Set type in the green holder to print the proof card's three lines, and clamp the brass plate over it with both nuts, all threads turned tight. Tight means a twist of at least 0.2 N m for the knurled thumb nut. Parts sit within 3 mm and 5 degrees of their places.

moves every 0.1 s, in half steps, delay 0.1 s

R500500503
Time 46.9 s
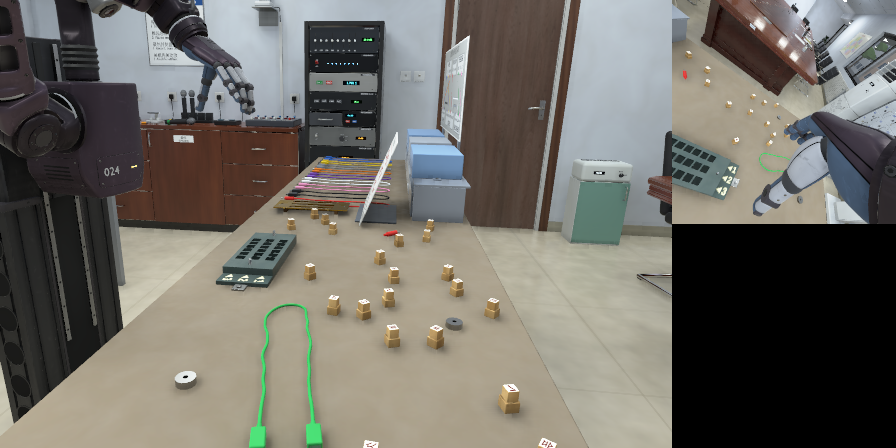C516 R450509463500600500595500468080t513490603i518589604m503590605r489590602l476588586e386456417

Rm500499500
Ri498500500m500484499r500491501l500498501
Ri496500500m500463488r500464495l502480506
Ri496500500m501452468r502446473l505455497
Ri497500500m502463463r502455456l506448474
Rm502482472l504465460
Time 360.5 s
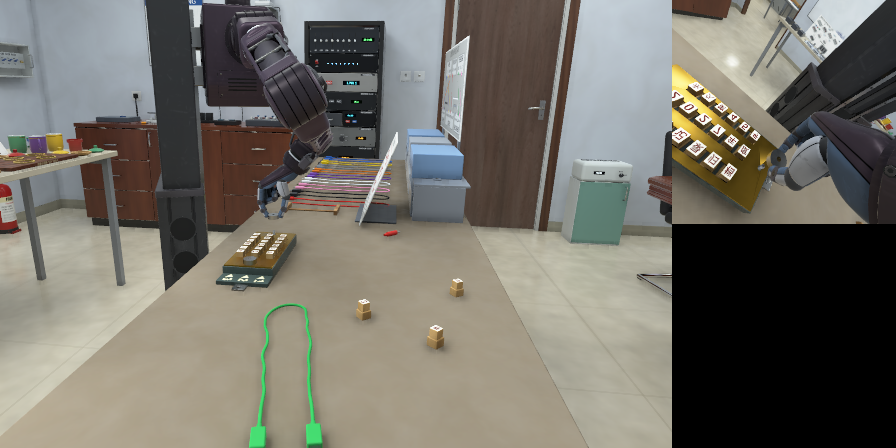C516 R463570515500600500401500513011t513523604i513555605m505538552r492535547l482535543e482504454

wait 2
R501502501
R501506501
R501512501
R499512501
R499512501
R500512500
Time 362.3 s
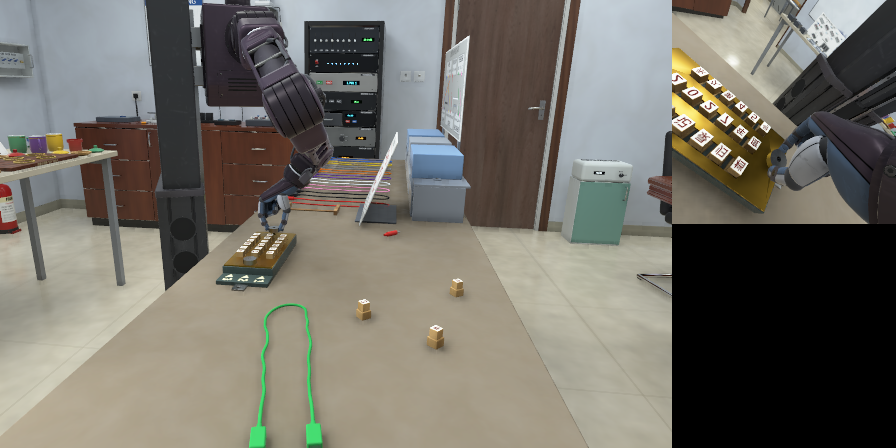C516 R464578515500600500401500513011t513523604i513555605m505538553r492535547l482535543e481508456

R500506503
hold
hold
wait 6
R506500500t501505499i501494498r500501500
R511500500t500502500i500498500r500501500
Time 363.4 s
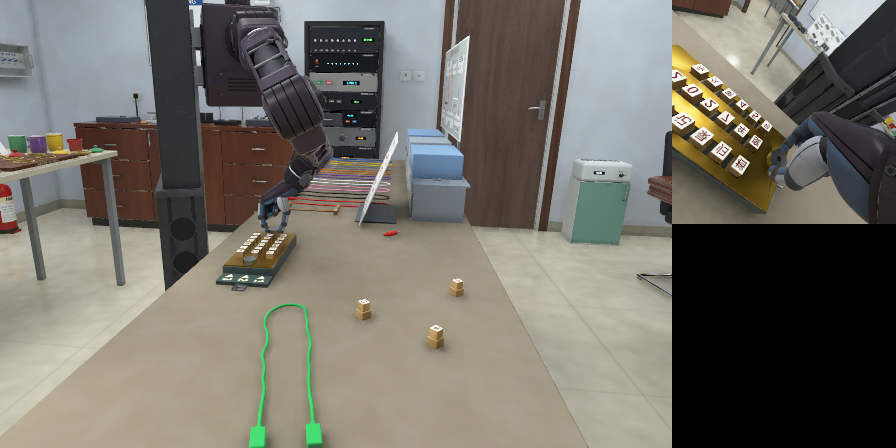C516 R463579515500600500401500513011t513523604i513555605m505538552r492535547l482535543e481508456

R521500499t500498500i500501500r500499500
R525502501501500499500t500495500i500502500r500499500
R529502508t500493500i501503499
R528502518t500494500i501500499m500499504r500500503l500500502
R527502521500500500500i501496499m500500505r500499503l500498504e518510513
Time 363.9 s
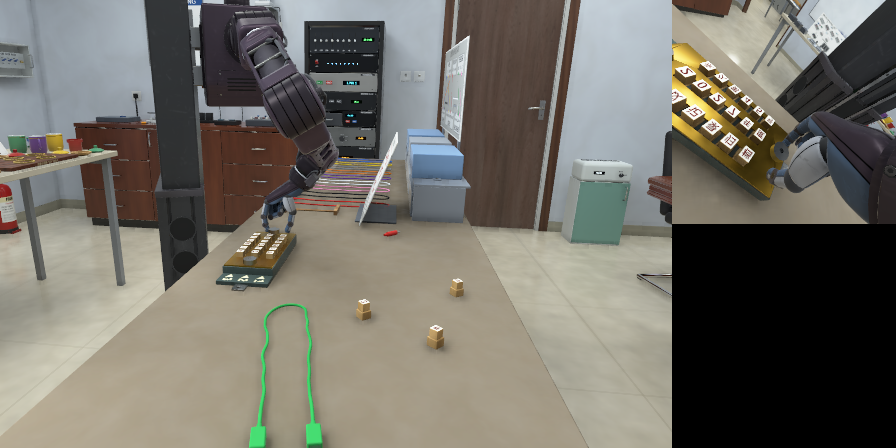C516 R467579515500600501401500513022t513519604i512569606m505538553r492535547l482535543e482508456

R525502515i501492499m500500505r500499506l501497504e521502511
R524500502i501490499m500500505l501498504e520490504
R519500494i501489499m500499504l500500502e511486498
R511500482i501489500m500499504r500500502l500500502e507480493
R502500476i502491500r500500502e503476489
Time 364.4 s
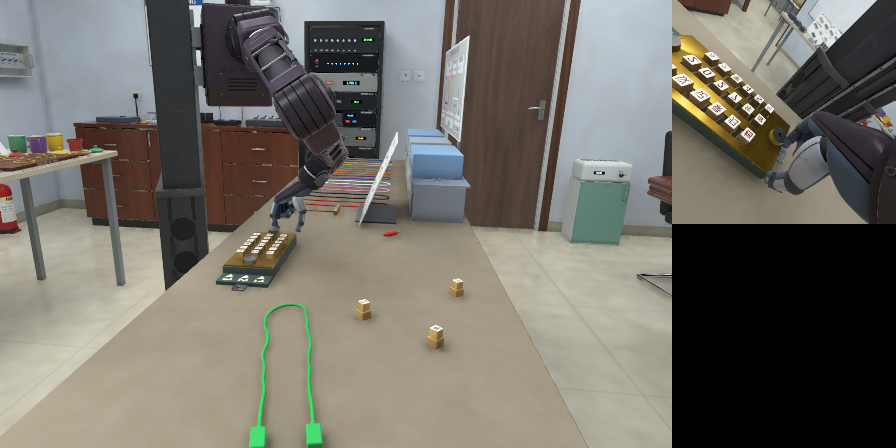C516 R472579517500600501401500513021t513516604i512564605m505537560r492534553l482533548e485508458

R493502471
R486502473l500500501
R477500478i501504501
R474500486i500507502
R475500499i500510502
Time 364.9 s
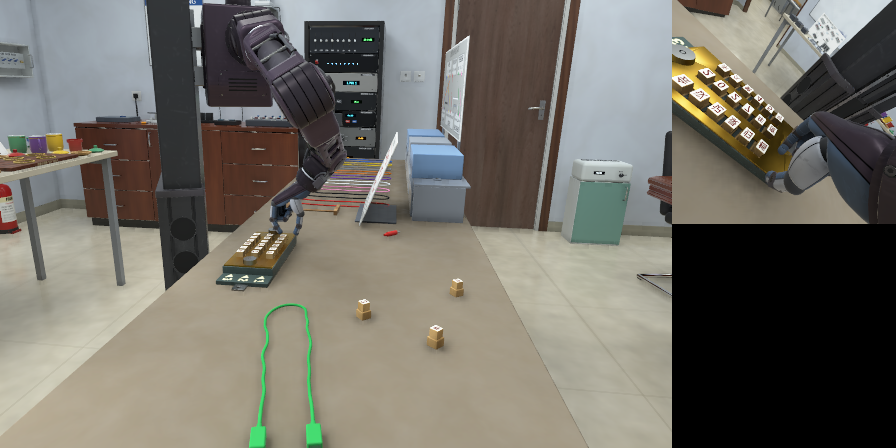C516 R470579511500600501401500513016t513516604i514553604m505537562r492534555l482533550e485503456

R480500511i499512502
R488500522i499513501
R496500531i498513501
R506500538i498513501
R516500537i497507500
